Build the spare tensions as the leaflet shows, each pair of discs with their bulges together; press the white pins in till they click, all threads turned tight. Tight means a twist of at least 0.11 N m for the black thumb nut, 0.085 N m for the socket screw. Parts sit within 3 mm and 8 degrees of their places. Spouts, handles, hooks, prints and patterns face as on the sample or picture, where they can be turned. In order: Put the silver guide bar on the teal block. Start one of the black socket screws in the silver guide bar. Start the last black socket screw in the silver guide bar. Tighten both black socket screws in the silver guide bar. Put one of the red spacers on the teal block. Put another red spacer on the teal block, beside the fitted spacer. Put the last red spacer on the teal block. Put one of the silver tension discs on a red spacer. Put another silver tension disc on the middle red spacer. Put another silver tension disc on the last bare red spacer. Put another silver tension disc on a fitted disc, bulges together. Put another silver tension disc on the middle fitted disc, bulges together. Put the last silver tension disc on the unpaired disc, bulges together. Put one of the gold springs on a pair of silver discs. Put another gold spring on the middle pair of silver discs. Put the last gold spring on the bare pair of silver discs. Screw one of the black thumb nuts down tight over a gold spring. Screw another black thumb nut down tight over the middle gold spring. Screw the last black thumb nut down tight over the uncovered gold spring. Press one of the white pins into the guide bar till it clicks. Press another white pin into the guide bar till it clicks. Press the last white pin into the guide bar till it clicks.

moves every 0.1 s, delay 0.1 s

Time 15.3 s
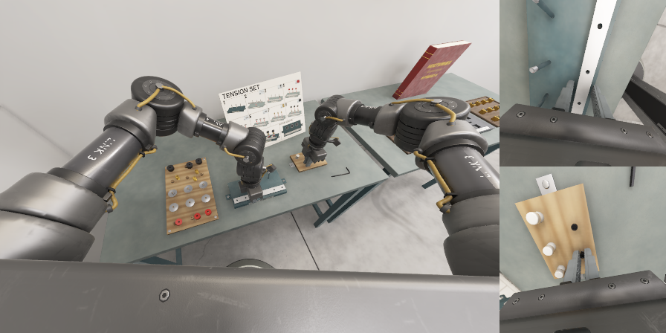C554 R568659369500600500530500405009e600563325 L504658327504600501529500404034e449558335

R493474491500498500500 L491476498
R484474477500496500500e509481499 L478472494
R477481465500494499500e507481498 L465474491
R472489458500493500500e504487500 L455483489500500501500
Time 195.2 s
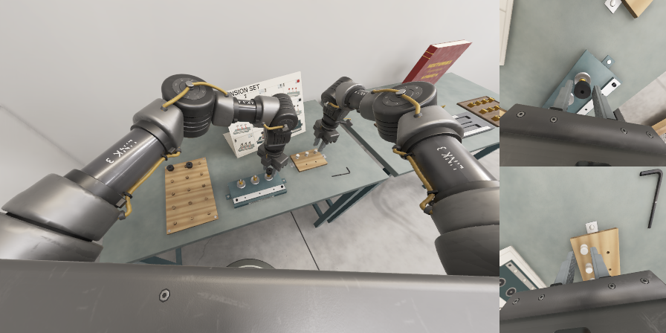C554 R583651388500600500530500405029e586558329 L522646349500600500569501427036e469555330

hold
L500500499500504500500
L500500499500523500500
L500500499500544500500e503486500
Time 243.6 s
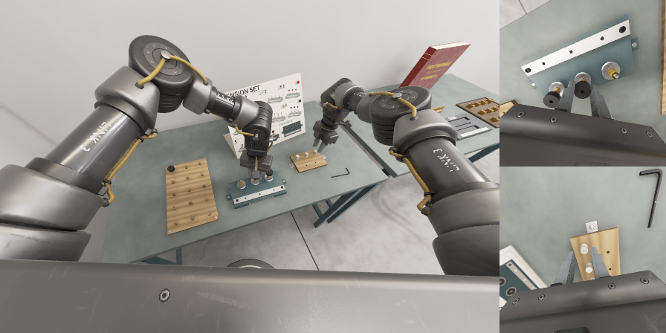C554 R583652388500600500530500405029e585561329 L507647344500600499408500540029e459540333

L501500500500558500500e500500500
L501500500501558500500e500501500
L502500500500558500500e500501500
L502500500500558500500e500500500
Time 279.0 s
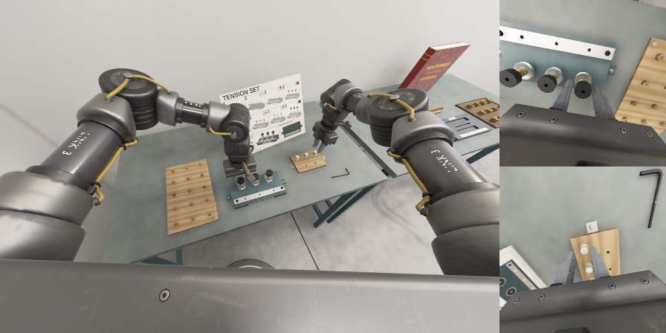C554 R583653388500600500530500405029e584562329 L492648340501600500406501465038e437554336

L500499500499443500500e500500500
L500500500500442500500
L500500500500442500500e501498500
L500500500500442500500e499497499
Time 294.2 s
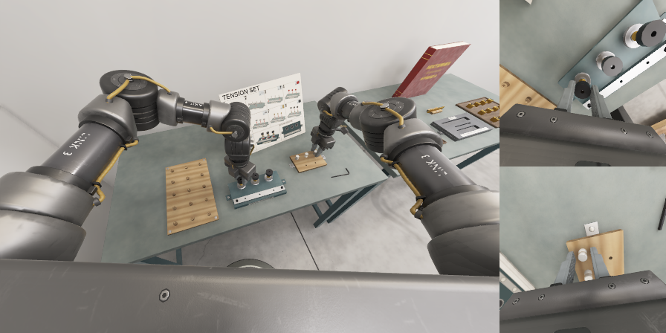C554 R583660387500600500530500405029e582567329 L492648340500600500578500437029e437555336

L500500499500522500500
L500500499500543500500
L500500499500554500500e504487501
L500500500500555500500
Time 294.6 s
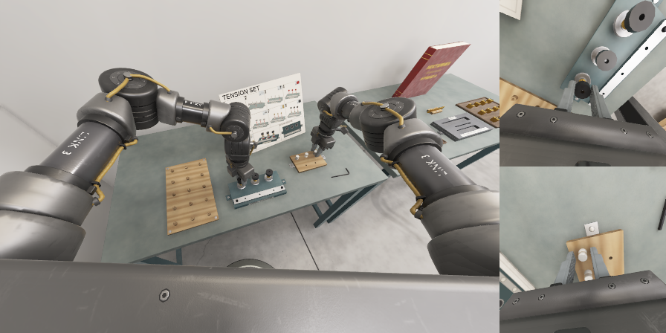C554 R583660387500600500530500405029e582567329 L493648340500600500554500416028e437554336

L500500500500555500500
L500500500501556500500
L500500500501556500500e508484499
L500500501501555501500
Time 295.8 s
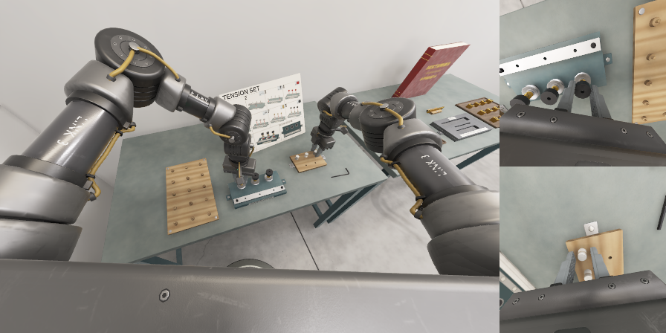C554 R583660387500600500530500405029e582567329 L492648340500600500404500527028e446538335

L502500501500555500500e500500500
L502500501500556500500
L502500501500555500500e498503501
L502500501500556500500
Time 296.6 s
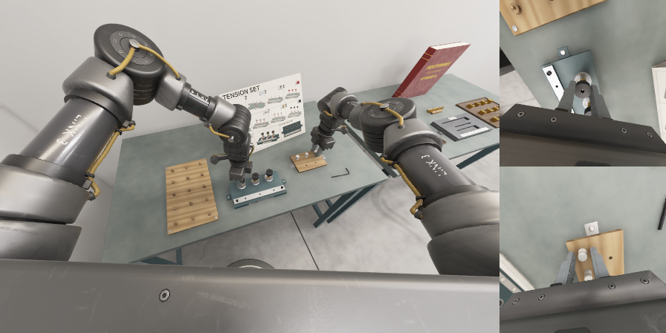C554 R583659387500600500530500405029e583567329 L492648340500600500532500595027e447536334

L502500500501555500500
L502500500501551500500
L502500500501533500500
L501500500500491500500
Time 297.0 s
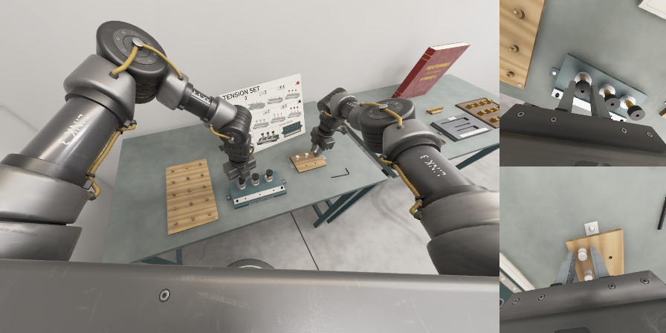C554 R583660387500600500530500405029e582567329 L492648340500600500589500545027e448536334

hold
hold
hold
hold
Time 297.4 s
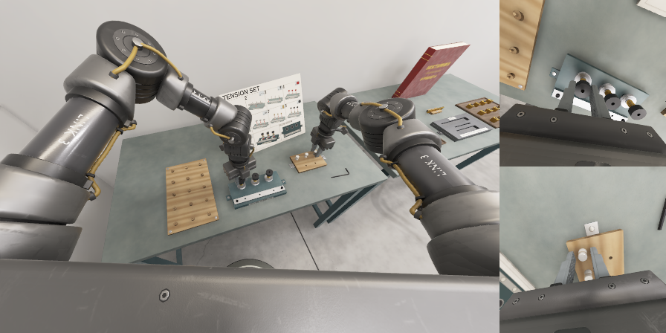C554 R583660387500600500530500405029e582567329 L492648340499600500586500551027e448536334

R500500500500500500471 L501500500500498500513
hold
hold
hold
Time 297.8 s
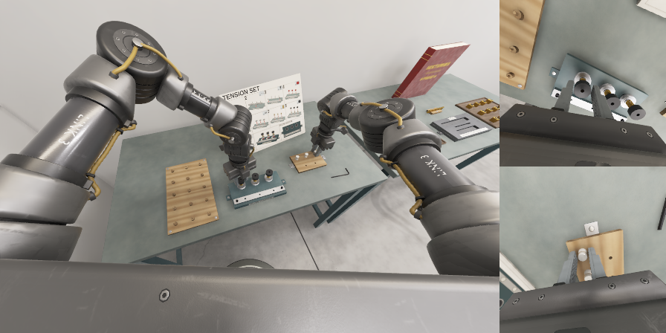C554 R583660387500600500530500405016e582567329 L492648340500600500586500552040e448536334

R499497499 L499497500
R497486495 L498485499
R492477488 L495472498
R481477472 L483465492
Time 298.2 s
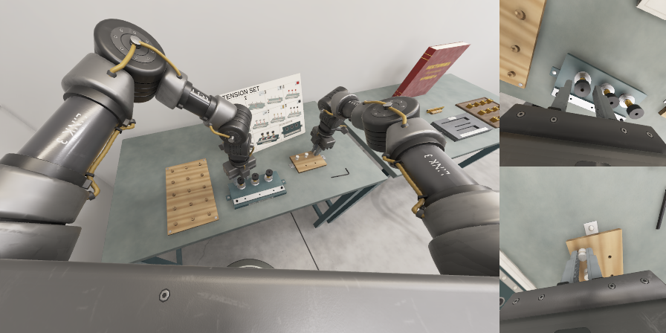C554 R582658386500600500530500405015e585565328 L492646340500600500585500552040e447534334

R471484459 L470466484
R466490454 L459479480
R465493455 L452492478e453492496
R466496455e513497495 L449500478e447504497
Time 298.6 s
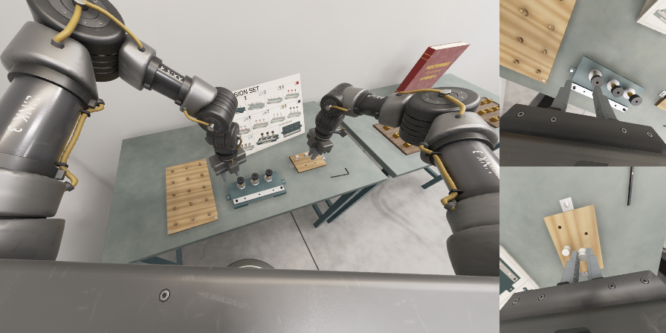C554 R571651373500600501530501405014e601558325 L481633335500600501585500552040e434523333

R466497454e506498498 L449501478499500500500e442512495
R466496454e499493501 L450500477e444512491
R465496454e492492505 L450500476e445509487
R462496457e484495508 L450500476e444512483
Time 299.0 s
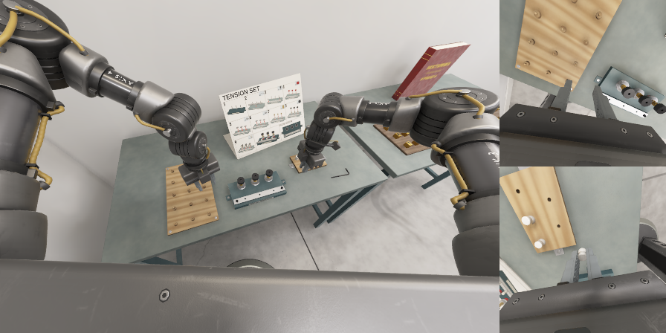C554 R558649353500600501530501405014e604556323 L460633325500600500585500552040e411526329

R458498461e473494510 L454503478e447514481
R453498469e461492514 L468510486
R449499475e455496513 L483515493e483519495
R447500481e450502512 L494512498
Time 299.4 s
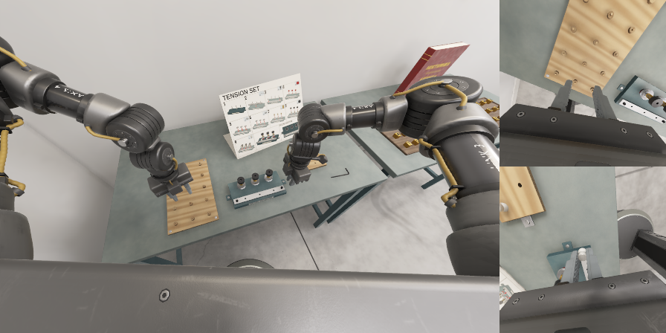C554 R540648338500600501530501405014e594553328 L442635317500600500585500552040e391532323

R447500485
R446500486e445497506
R446499485e443491503
R447500486e445496500 L500500499
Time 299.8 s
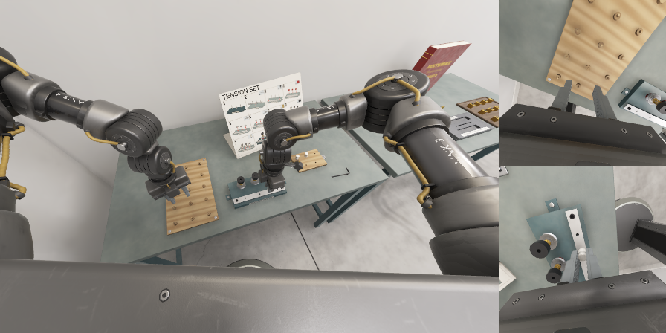C554 R517647330500600500530500405014e572553331 L440637316500600500585500552040e389535322

R452501487
R467505492
R484509496
R496511499
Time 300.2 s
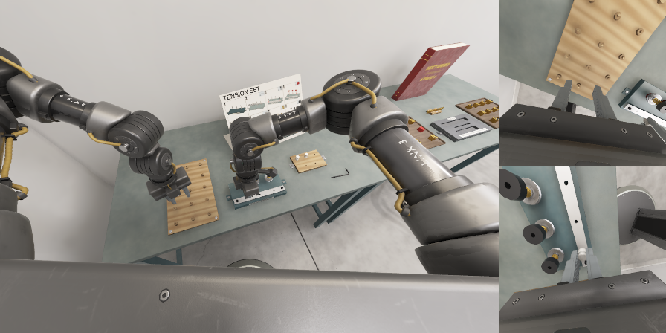C554 R498649325501600500530500405014e553553331 L440638316500600500585500552040e390536323

R500509500
R501505500
hold
hold
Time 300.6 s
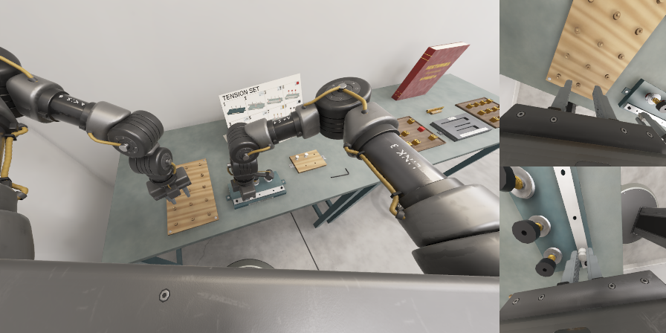C554 R497652325500600500530500405014e551556330 L440638316500600500585500552040e389536323

hold
R499502499498500503500
R499504499497500506500
R499506500497500505500
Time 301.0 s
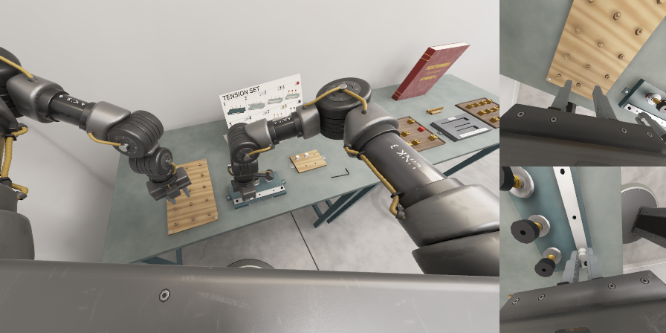C554 R497653325499600499530500405014e552557330 L440638316500600500585500552040e389536323

R500506500
R500506500500500501500
R500507500
R500508500
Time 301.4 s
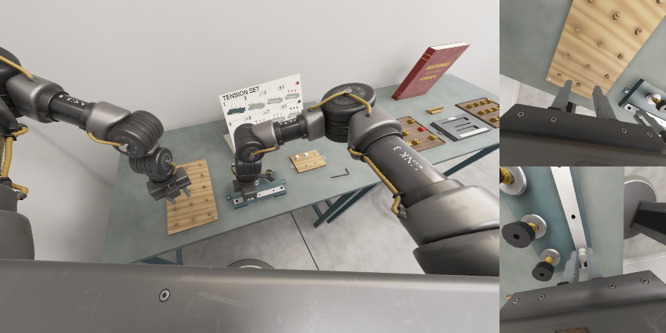C554 R496655325494600497530499405014e555559331 L440638316500600500585500552040e389536323

R500509500
R500508500
hold
hold
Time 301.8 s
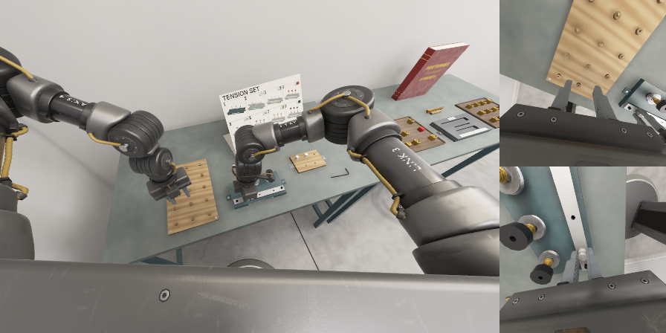C554 R496656325494600497530499405014e555561331 L440638317500600500585500552040e389536323

R500503500
R500501500
hold
hold
hold
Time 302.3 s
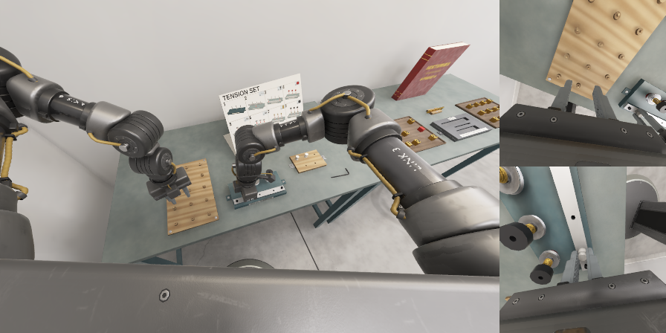C554 R496656325494600497530499405014e555561331 L440638316500600500585500552040e389536323

R500501500500500500515
hold
hold
hold
R501492500
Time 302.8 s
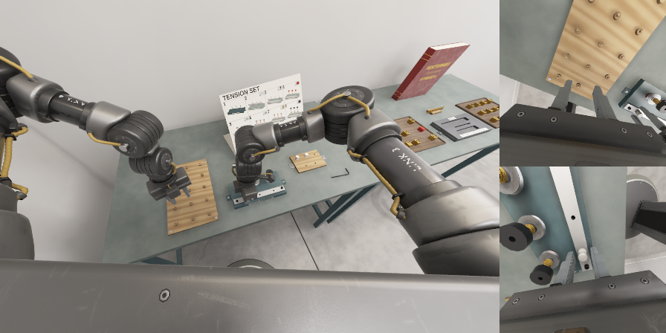C554 R496656325494600497530499405029e555561330 L440638316500600500585500552040e389536323

R503478501
R511468508
R523467517500500499500
R534475526e530473501
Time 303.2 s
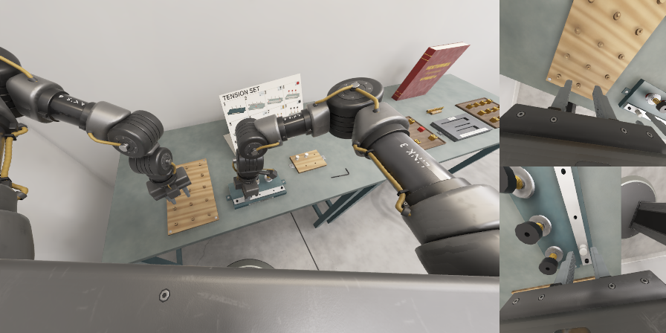C554 R498649326494600497530499405029e558555331 L440638316500600500585500552040e389536323

R541489532500500499500e534483500
R544499536501500499500
R545504536
R544503536501500499500
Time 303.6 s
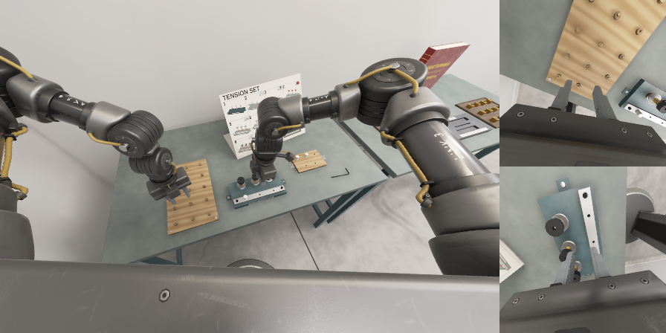C554 R514642339495600498530499405029e572548331 L440638316500600500585500552040e389536323

R544504535500500498500
R544503535
R544503536501500499500
R544503536e516497496
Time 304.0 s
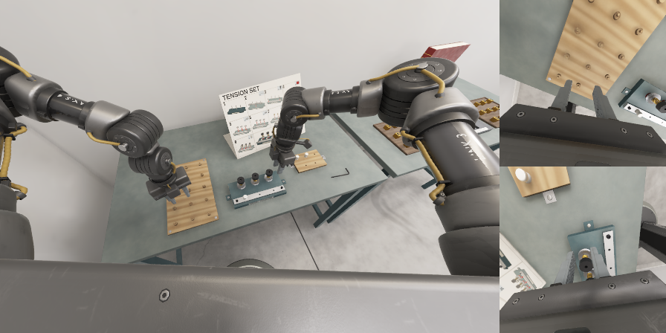C554 R533644354497600498530499405029e583547330 L440638316500600500585500552040e389536323

R544503536501500498500e510498498
R544503535501500498500e507500499
R544503535
R544506534501500499500
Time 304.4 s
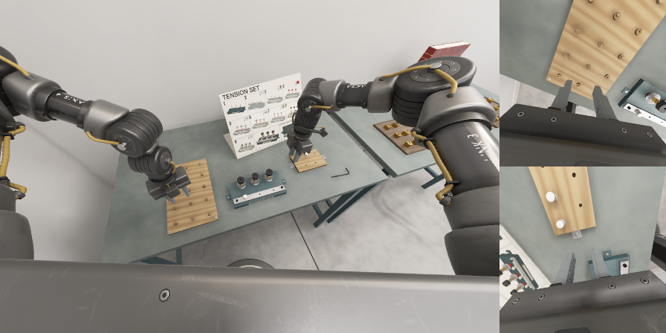C554 R551645369498600499530499405029e588547329 L440638317500600500585500552040e389536322

R544505535
R535510529501500499500
R520519517501500499500
R507520506e493521501
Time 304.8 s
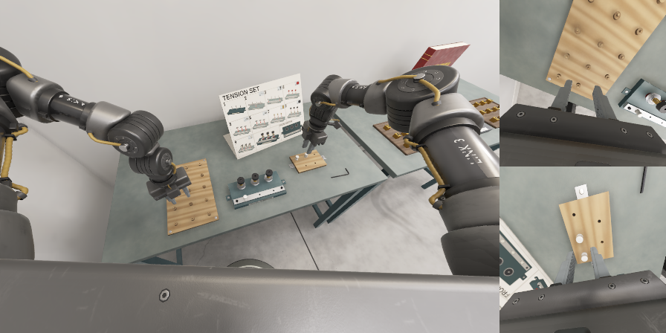C554 R569648383499600499530500405029e587552329 L440638316500600500585500552040e389536323

R501512501
R500503500
hold
hold
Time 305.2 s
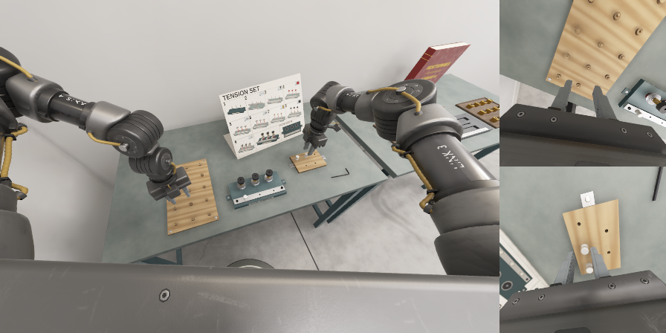C554 R571653384500600500530500405029e585557329 L440638316500600500585500552040e389536322

hold
R499508498
R499516496
R499518496
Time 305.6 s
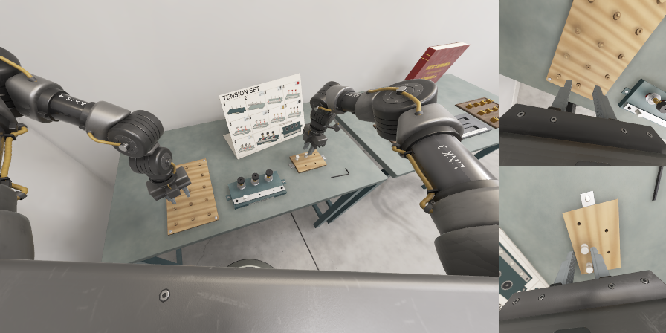C554 R571654384500600500530500405029e585558330 L440638316500600500585500552040e389536323

R499513499
R500507500
hold
hold
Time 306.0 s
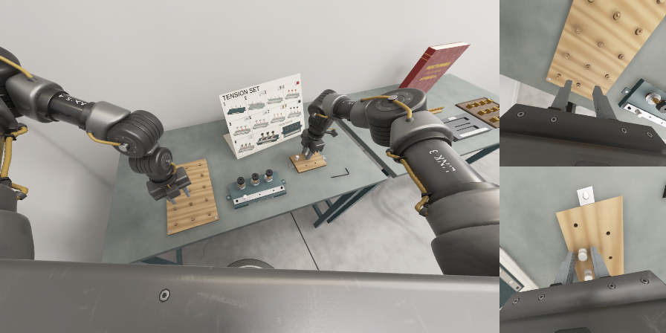C554 R570660383500600500530500405029e584562329 L440638316500600500585500552040e389536322

hold
R500500500500500500471
hold
hold
hold
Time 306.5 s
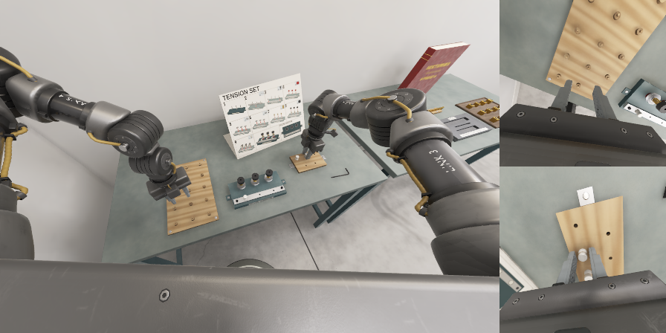C554 R571660383500600500530500405017e584562329 L440638316500600500585500552040e389536323

hold
hold
R499493497
R496481493
R490475481
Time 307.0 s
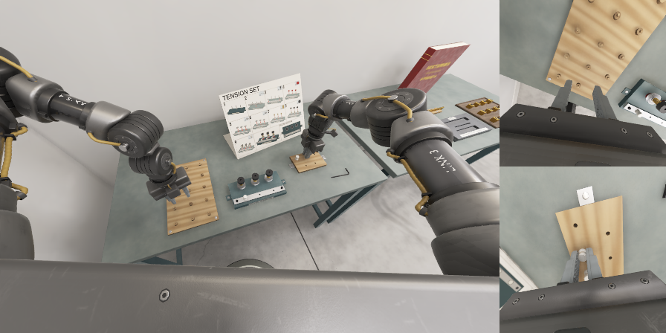C554 R571659383500600500530500405015e585561329 L440638316500600500585500552040e389536322

R482479465
R476487453
R474492449500500500500
R474495450e515492496
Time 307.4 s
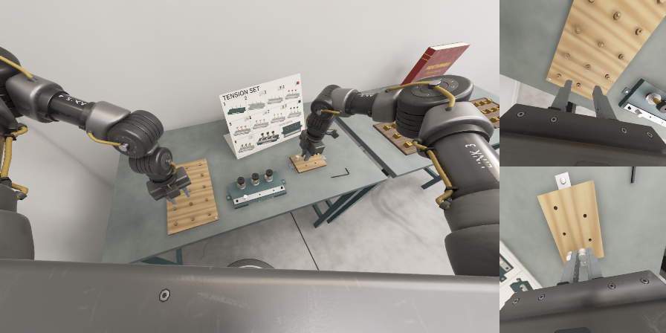C554 R564651371500600501530500405015e596553327 L440638317500600500585500552040e389536323

R473496450
R471496451
R467496453
R462496459
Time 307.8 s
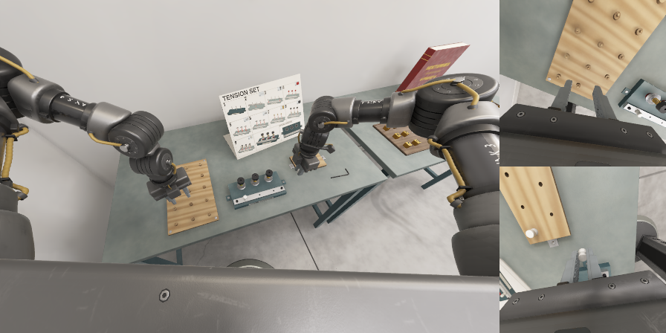C554 R552650350500600501530501405015e600552325 L440639316500600500585500552040e389536323

R456498466
R450499474
R447500481e449502512
R447500486
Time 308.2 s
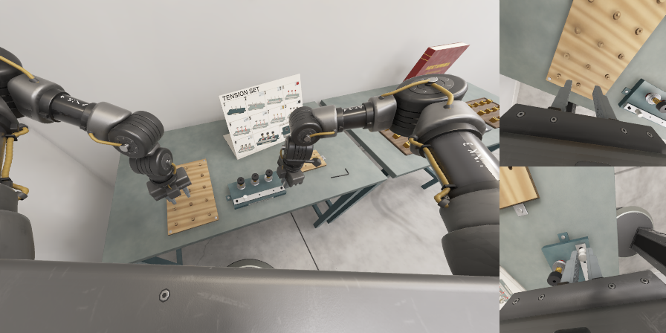C554 R534649335500600501530501405015e588554329 L440638316500600500585500552040e389536323

R448500488
R460502490
R478507494
R491510498
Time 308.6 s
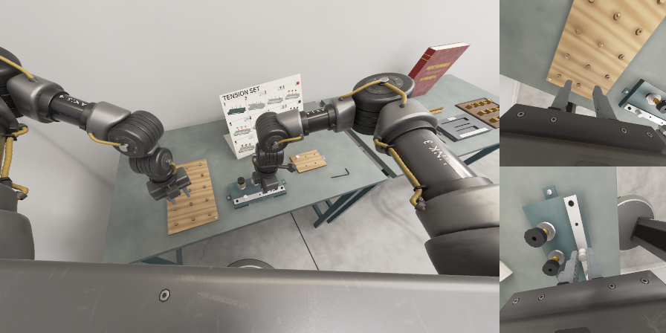C554 R514649330500600500530500405015e569555332 L440638316500600500585500552040e390536323

R498511500
R501508500
hold
R500500500
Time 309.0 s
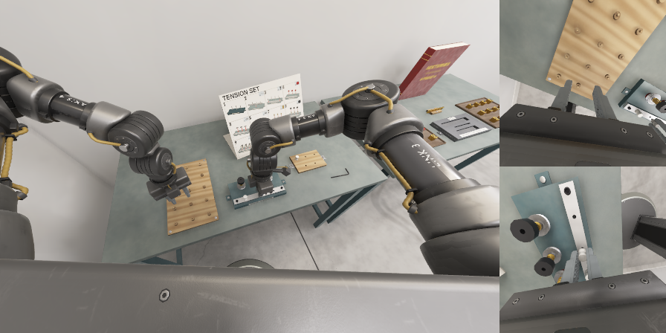C554 R511653329500600500530500405015e566558331 L440638316500600500585500552040e389536322

hold
hold
R500502500498500503500
R500504500497500505500
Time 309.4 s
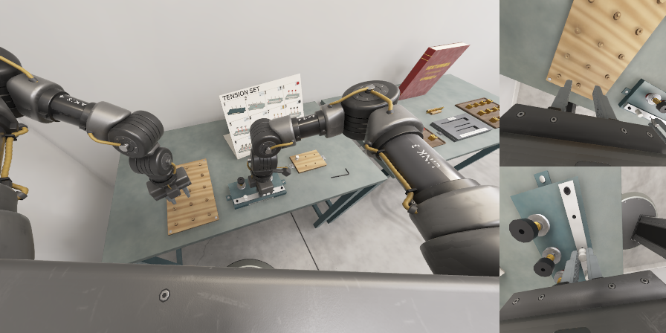C554 R511653330500600500530500405015e566558331 L440638316500600500585500552040e389536323

R501505500498500504500
R500505500
R500506500
R500507500
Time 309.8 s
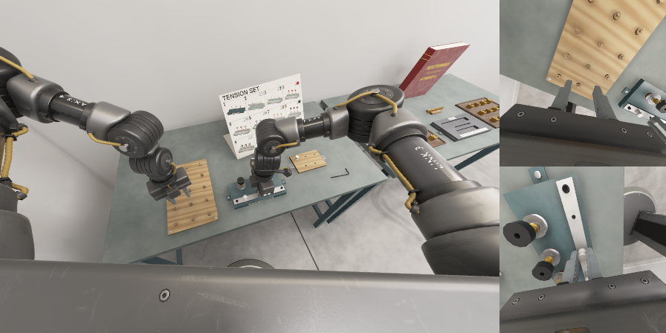C554 R511655330495600497530499405015e569560331 L440638316500600500585500552040e389536323

R500508500
R500509500
hold
R500505500
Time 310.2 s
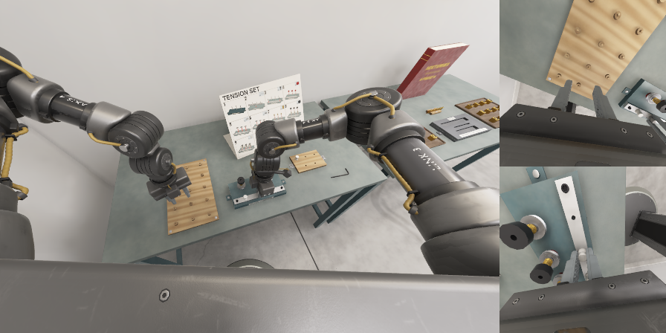C554 R511656330495600498530499405015e569562331 L440638317500600500585500552040e389536323

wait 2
R500503500
R500502500
R500501500
hold
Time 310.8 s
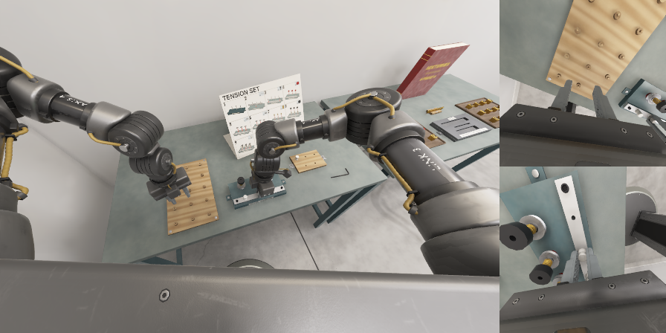C554 R511656330495600497530499405015e570562331 L440638316500600500585500552040e389536323

hold
R500501500500500500514
hold
hold
hold
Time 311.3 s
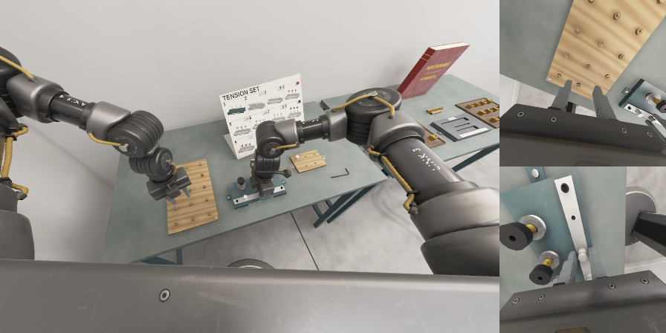C554 R511657330495600497530499405029e570562331 L440638316500600500585500552040e389536323

R505495501
R513488503
R527485506
R542488510500500499500e537484497
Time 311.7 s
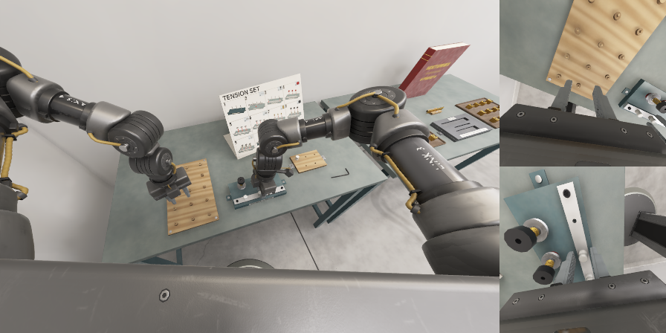C554 R514654330495600497530499405029e572560331 L440638316500600500585500552040e389536323

R552492513
R555494515501500499500
R551495520501500499500
R545495529501500498500
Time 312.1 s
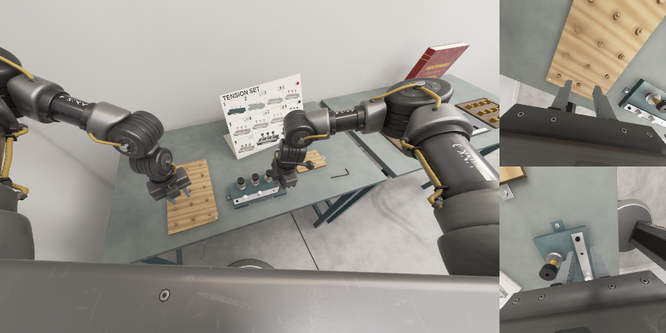C554 R533651335496600498530499405029e590555328 L440638316500600500585500552040e389536323

R537497539
R528499546e504492499
R521499551500500499500e492495503
R517499553501500498500e483499507
